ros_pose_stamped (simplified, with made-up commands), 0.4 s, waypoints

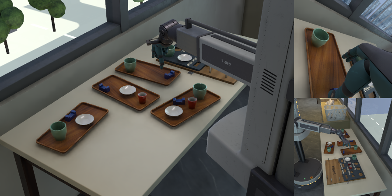R 762 -17 912, 2 0 -100, 97 -26 2, 87, tips 15 -4 122, 24 98 121, 6 98 123, -9 31 78, -18 32 70. Base. Camera -565 811 1755, 72 -42 -56, -51 -86 -2
pose: {position: {x: 0.7617, y: -0.0170, z: 0.9121}, orientation: {x: 0.794, y: 0.608, z: 0.005, w: 0.007}}
gripper: {position: 0.0870}
thumb: {thumb_x: 0.0150, thumb_y: -0.0037, thumb_z: 0.1224}
index: {index_x: 0.0237, index_y: 0.0980, index_z: 0.1209}
middle: {middle_x: 0.0064, middle_y: 0.0985, middle_z: 0.1231}
ring: {ring_x: -0.0086, ring_y: 0.0310, ring_z: 0.0783}
little: {little_x: -0.0181, little_y: 0.0323, little_z: 0.0699}
base: {forward: 0.0000, left: 0.0000, turn_left: 0.000}

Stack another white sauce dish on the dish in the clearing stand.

pose: {position: {x: 0.7172, y: 0.1399, z: 0.9051}, orientation: {x: 0.793, y: 0.609, z: 0.002, w: 0.001}}
gripper: {position: 0.0867}
thumb: {thumb_x: 0.0151, thumb_y: -0.0027, thumb_z: 0.1224}
index: {index_x: 0.0237, index_y: 0.0983, index_z: 0.1215}
middle: {middle_x: 0.0063, middle_y: 0.0981, middle_z: 0.1231}
ring: {ring_x: -0.0086, ring_y: 0.0309, ring_z: 0.0779}
little: {little_x: -0.0179, little_y: 0.0326, little_z: 0.0704}
base: {forward: 0.0001, left: 0.0002, turn_left: 0.000}
